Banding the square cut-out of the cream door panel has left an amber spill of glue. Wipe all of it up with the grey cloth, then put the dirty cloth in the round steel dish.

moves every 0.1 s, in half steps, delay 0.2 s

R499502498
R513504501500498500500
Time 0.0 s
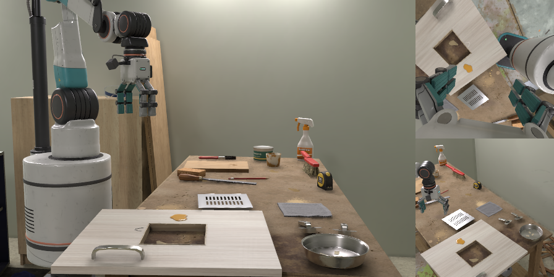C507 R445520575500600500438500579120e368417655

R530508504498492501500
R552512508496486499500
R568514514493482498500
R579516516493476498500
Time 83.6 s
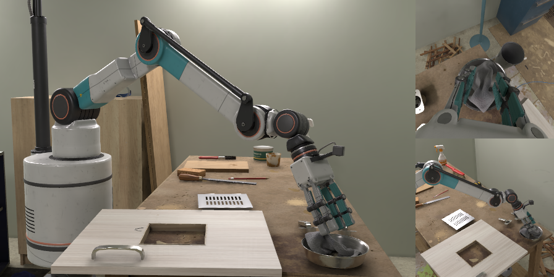C507 R570575503534584458422500437049e459472588

R486406516
R484410519499500498536
R482422517
R483434515
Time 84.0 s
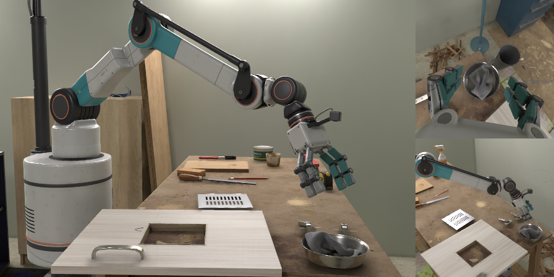C507 R568553506534584458422500437105e453460593

R487448512
R490464509
R493482506
R497494503
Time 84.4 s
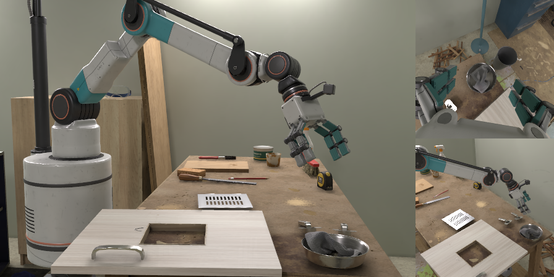C507 R565539509535584458422500437120e448451597

hold
hold
hold
hold
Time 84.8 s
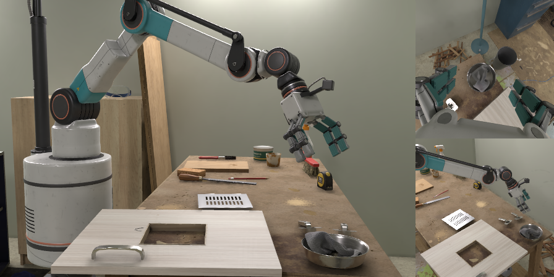C507 R565538510535584458422500437120e447449598

hold
hold
hold
hold
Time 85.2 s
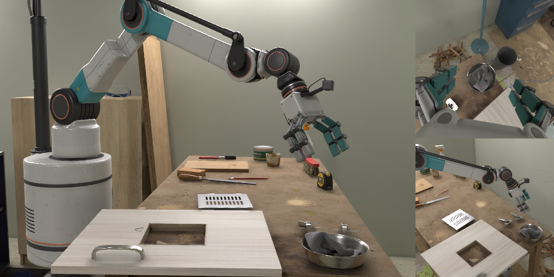C507 R565538510535584458422500437120e447449598

hold
hold
hold
hold
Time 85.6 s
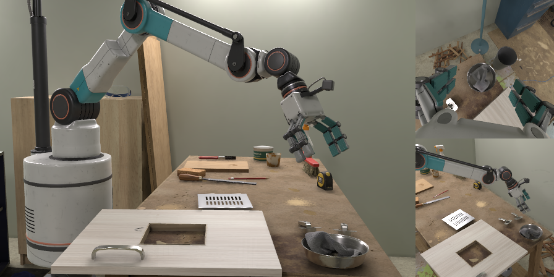C507 R565538510535584458422500437120e447449598

hold
hold
hold
hold
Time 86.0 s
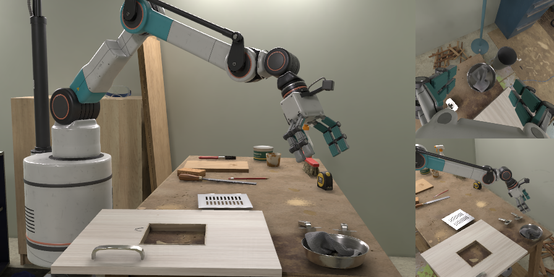C507 R565538510535584458422500437120e447449598

done
